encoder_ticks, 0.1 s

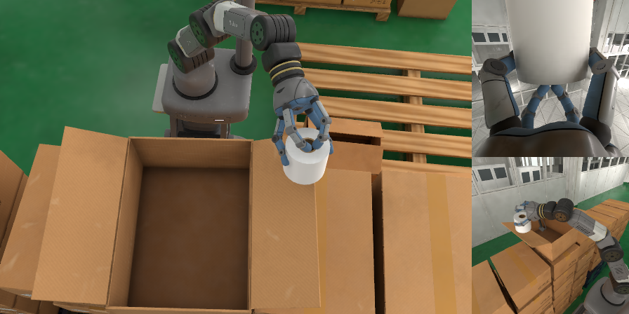R joints -41 21 35 -25 48 -23, 483 311 1619, 91 37 -20, -13 70 70, 54, tips 0 -57 123, 59 0 123, 0 11 116, -12 0 116. Torso joints 374. Camera 844 215 2361, -41 -4 -91, -10 99 0
1578,2292,2447,1760,2599,1790,54,0,-57,123,59,0,123,0,11,116,-12,0,116,374

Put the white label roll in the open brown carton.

1655,2274,2469,1833,2627,1732,39,2,-42,124,29,11,121,0,11,116,-12,0,116,374
